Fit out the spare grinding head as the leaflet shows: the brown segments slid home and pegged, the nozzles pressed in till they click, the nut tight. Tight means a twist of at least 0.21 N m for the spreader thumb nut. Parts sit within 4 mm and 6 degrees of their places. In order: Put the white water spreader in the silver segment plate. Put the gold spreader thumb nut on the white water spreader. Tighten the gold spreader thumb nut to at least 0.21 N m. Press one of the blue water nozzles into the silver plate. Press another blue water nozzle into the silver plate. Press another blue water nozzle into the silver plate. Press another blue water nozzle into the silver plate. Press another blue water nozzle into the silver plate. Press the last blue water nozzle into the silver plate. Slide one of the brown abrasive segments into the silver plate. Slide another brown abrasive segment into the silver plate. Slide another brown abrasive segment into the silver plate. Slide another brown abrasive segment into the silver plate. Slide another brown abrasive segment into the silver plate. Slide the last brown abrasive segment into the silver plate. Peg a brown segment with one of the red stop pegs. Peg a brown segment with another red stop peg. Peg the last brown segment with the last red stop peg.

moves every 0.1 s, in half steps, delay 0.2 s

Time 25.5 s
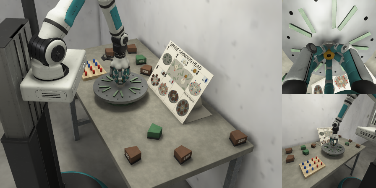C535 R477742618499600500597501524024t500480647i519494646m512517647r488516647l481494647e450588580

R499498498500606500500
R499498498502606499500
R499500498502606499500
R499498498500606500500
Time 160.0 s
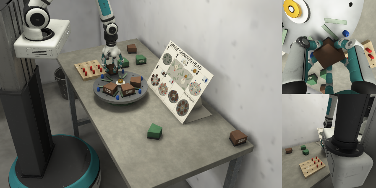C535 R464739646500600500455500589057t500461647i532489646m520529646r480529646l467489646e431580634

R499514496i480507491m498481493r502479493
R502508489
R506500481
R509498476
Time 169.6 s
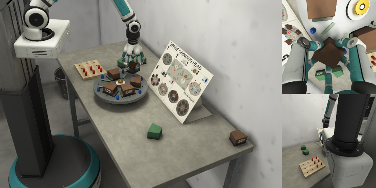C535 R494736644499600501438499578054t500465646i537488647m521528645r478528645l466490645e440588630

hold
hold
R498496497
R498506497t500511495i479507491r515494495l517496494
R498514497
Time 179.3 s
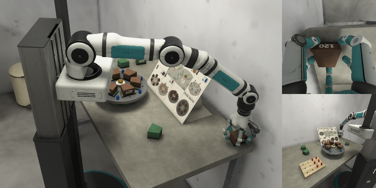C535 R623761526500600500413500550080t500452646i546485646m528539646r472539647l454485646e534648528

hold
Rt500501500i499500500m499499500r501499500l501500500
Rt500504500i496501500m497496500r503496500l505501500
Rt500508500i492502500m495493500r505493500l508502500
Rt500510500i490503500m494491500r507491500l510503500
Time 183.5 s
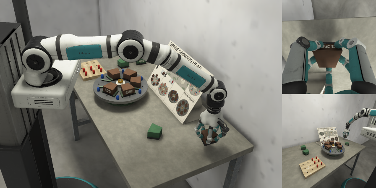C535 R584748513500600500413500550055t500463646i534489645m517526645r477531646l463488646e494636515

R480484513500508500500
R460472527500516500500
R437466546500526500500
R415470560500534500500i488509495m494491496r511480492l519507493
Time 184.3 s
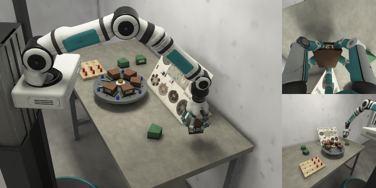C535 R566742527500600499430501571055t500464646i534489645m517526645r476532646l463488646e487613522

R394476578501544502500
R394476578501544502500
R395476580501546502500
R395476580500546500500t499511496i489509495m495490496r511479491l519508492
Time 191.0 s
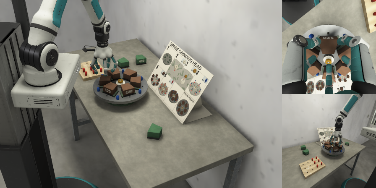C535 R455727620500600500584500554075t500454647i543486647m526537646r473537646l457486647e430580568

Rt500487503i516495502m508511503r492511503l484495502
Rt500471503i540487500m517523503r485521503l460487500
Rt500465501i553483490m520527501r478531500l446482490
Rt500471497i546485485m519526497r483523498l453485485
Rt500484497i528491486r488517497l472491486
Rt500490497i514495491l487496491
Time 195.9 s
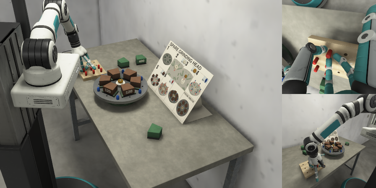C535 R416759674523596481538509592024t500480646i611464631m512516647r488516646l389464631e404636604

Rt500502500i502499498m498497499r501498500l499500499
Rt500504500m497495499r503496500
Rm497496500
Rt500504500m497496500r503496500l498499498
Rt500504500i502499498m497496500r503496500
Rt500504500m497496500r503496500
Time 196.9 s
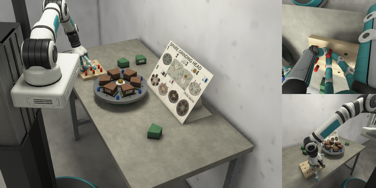C535 R416759674523596482538509592011t500486647i612464630m508510648r492511648l388464630e404636604

Rt500508495i492502506l507502506
Rt500508496i493502506m495494496r505493496l507502506
Ri494502505l506502505
R502494499i494502504
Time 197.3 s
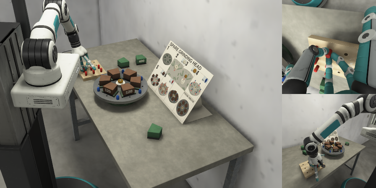C535 R416759674523596481538509592009t500487646i606465635m507510646r493510647l393465635e404636604

R502486499i496502503l503501502
R500464497
R504444489500496500500i497501502
R516430471501490502500
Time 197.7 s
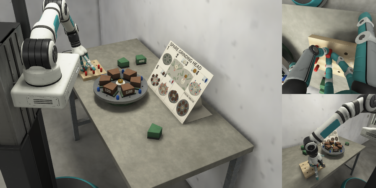C535 R416758674523596481538509592009t500487646i599468640m507510646r493510647l399467640e404635604

R528432447500484503500
R542446422500476503500
R550460406500470500500
R556466397500466500500
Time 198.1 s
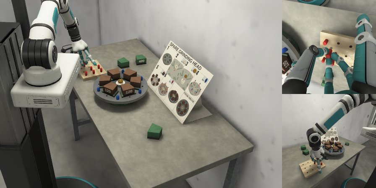C535 R419745668523596484531509595009t500487646i597469642m507510646r493510647l403468642e405618600

R556470391500464500500
R558472390499464498500
R556474394497466500500
R552478402497470500500
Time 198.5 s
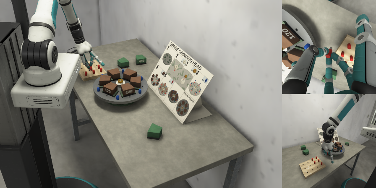C535 R431737647526596491507508599009t500487646i596469642m507510646r493510647l403468642e410597589

R545484412499472498500
R534500432499478498500
R524514452499486498500
R512524476499494498500
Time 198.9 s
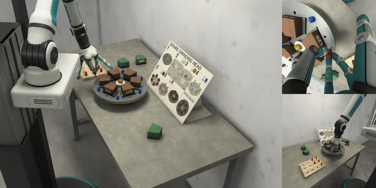C535 R442733626528596497483508598009t500487646i596469642m507510646r493510647l403468642e416584577

R503526490499498498500
R499516498
R499506498
hold
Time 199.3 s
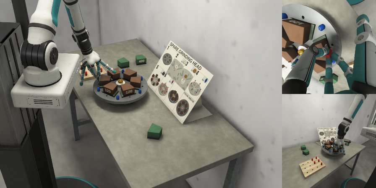C535 R445738620529596498476509597009t500487646i596469642m507510646r493510647l403468642e418586578

hold
R502506499
R504516499
R503516498
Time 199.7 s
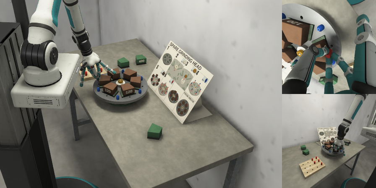C535 R445739620529596498476509597009t500487646i596469642m507510646r493510647l403468642e419587579

R502510499
R502506499
R500506497
R500508497
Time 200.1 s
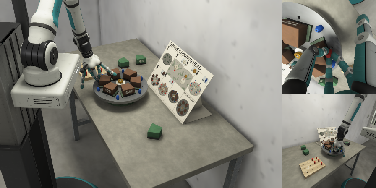C535 R446742620529596498476509597009t500487646i596469642m507510646r493510647l403468642e419588581

R500508497
Ri499500500m495495497r504492495l497499498
hold
R500500497
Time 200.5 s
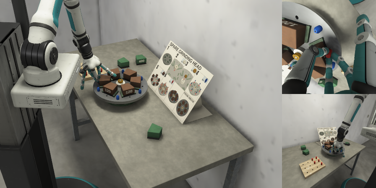C535 R445743620529596498476509597009t500487646i596469642m508510646r493510647l403468642e419590582

Ri497501501m495495496r503492495
Rt500506496m496496497r503494496l499500499
R502506499t500502499i499500500m499499499r501498499l501500500
R502512499t500499500i502499499m500501500r500501500
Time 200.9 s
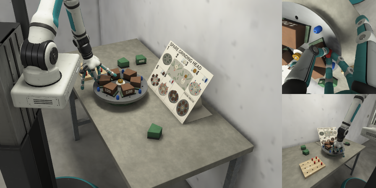C535 R445744620529596498476509597009t500487646i594469643m507509647r493510647l401468641e419590582

R500510497m501501500
R500504497t500499500r499501500l496499498
R498500497t500499500m500501500
R498492497t500497500m502503500r497502500
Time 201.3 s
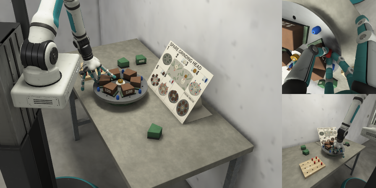C535 R445745620529596498476509597012t500485646i595469642m509511647r493512647l407469644e420591583

R499470498t500494500i506498497m504505500r495506500l493498495
R497450502t500495500i511497493m503505500r496505500l492497494
R481454529t500498500i512496491r496504500l492497494
R466470558500498500500i508498494r498501500l492498494
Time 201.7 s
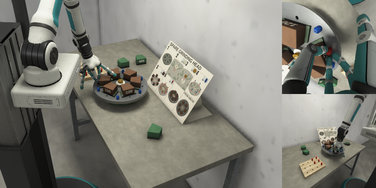C535 R445740621529596498476509597022t500480646i600467639m511515647r489516647l399467639e419587579

R451498588500496500500i508498493l493498494
R442522603500494500500i506498495r500499500
R438536605500494500500
R440540601i504499496l496499496
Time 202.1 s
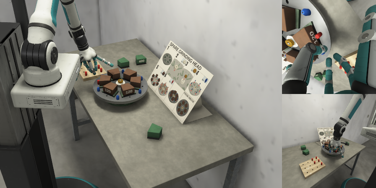C535 R437738635529596499474509596025t500480646i610464632m512516647r488517647l392465633e414589582

R448542591503496500500i502499498
R455544578503494500500
R469548555i502499498
R482550533i501500499
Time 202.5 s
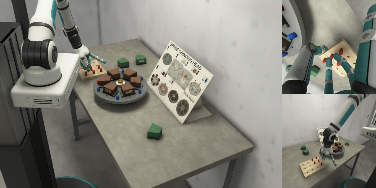C535 R425747657529596499471509595024t500480647i612464630m512516647r488516647l391465633e407604593

R491544514
R497532502
R500516497
hold
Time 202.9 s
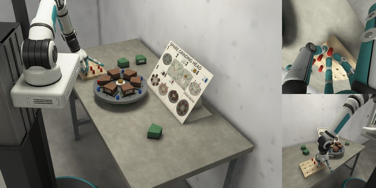C535 R421757663529596500470509595024t500480647i613463629m512516647r488516647l391465633e404617599

hold
hold
R503498500t500502500m499498500r501499500
Rt500505500m497496500r503496500
Rm497496500
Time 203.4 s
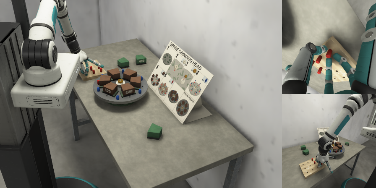C535 R421759663529596500470509595024t500480647i613463629m512516647r488516647l391465633e404618600

Rt500505500m496495500r503496500
R502496499t500505500m496495500r503496500
R502490499t500505500r503496500
R502472499t500502499m498497498r501499499
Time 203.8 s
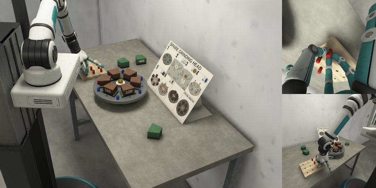C535 R421759664529596500470509595015t500485647i613463629m509512647r490513647l391465633e404618600

R505450496500502500500t500505496i497501503m497495495r503496496l498499498
R522432489501516502500t500507495i494502505m496494495r504495496l502501502
R545426480501534504500i494502505r504495496l505501504
R576434471500556507500t500508496i494502505m495493496r504494497l506502505
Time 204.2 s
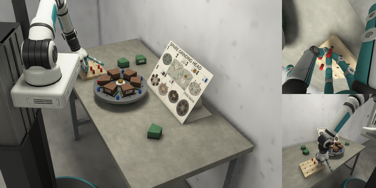C535 R421753664529596500470509595011t500487647i612464630m508511647r492511647l391465633e404614598

R600448464499574506500i494502505l506502505
R610460461500580503500i494502505
R607464460498580501500i494502504l503501502
R597470463496574498500t500508495i494502504r505494496
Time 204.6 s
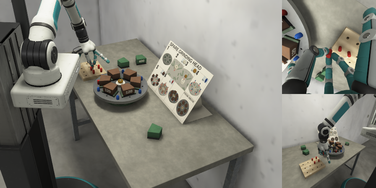C535 R436740658524597491509507599010t500487646i605466636m508510647r492510646l397467637e414605593

R585478467495566496500
R564496472495550496500i495502503l503501502
R546512481496534495500
R522524489498516497500
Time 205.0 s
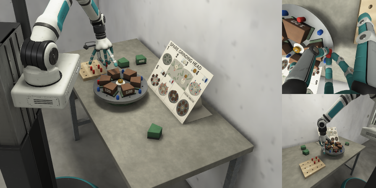C535 R457734650515596478560509580010t500487646i598468641m508510647r492510646l400468640e427604590

R505524496t500508496i497501502l502501501
R499516498
hold
Ri499500500l503501501
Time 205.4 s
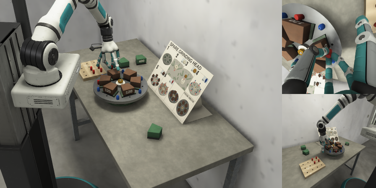C535 R463738647513596474572510569010t500487646i594470643m508510647r492510646l403469642e431609592

hold
Rl504501502
Ri498500500l505501502
hold
R496498498i497501501
hold
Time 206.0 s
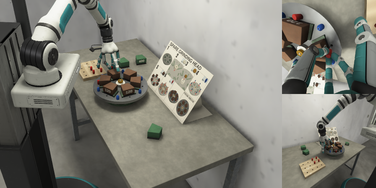C535 R463739647513596474572509569010t500487646i592470644m508510647r492510646l408470644e431609592

hold
hold
R502506499502500499500
R503514498
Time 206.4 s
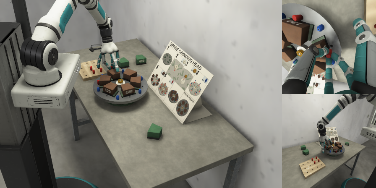C535 R463739647513596474572509569010t500487646i589471645m508510647r492510646l411471645e431609592

R502514496500500497500
R499508496
R498506497
R499506498
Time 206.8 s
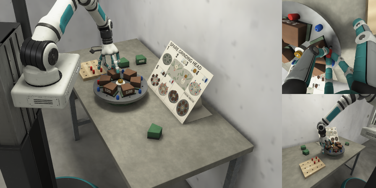C535 R463741647514596474572508569010t500487646i589471645m508510647r492510646l411471645e431611592

R500506497
R500506497
hold
hold
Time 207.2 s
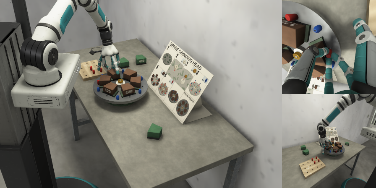C535 R463743647515596474572508569010t500487646i589471645m508510647r492510646l411471645e431612593

hold
R498506497t500504498m498497498r502497498
R498510497t500499500m500499500r500499500
R499508498m500501500r500501500
Rm500501500r499501500
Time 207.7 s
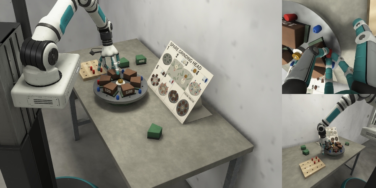C535 R463744647515596474572508569010t500487646i589471645m508510647r492510646l411471645e431612593

Rt500500499m500501500
R498492501t500499500m501501500r499501500
R497474502501504502500t500495500i502500499m503504500r496504500l498500499
R493460508503512500500t500494500i511496494m503505500r496505500l489496494
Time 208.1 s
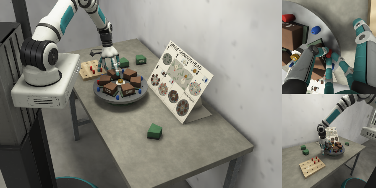C535 R463745647515595474572508569013t500485646i589471645m508511647r492512647l411471645e431613594

R481470524506536501500t500496500i516495491r497504500l484495491
R469488545508562501500r499502500
R461502559507578502500i512496491m501501500l488496491
R456510562505584504500i509497492l491497492
